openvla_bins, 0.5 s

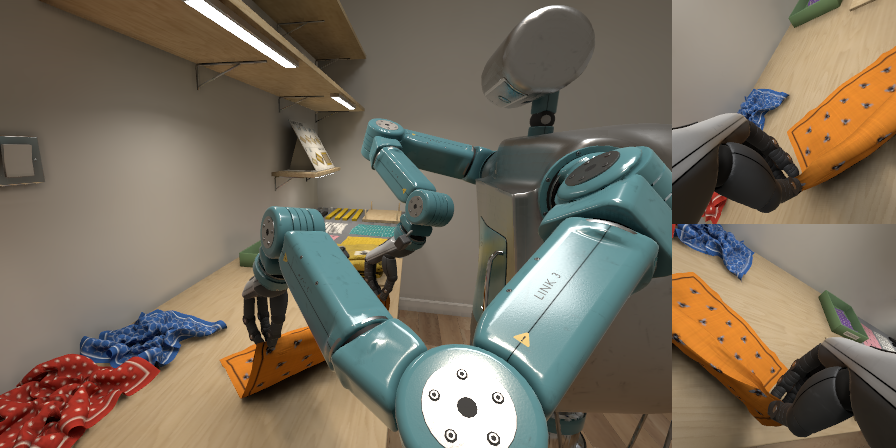R 100 154 726, 3 99 16, -67 -10 73, 0, tips 16 43 122, 21 57 124, 4 58 124. L -111 191 551, 4 99 17, 70 9 -71, 0, tips 16 -41 123, 21 -56 125, 4 -55 124. Base. Camera 1220, 1 -98 -22

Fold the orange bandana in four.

120 131 145 140 126 137 0 128 128 128 128 128 128 128 128 128 119 132 145 140 126 139 1 128 128 128 128 128 128 128 128 128 128 128 128
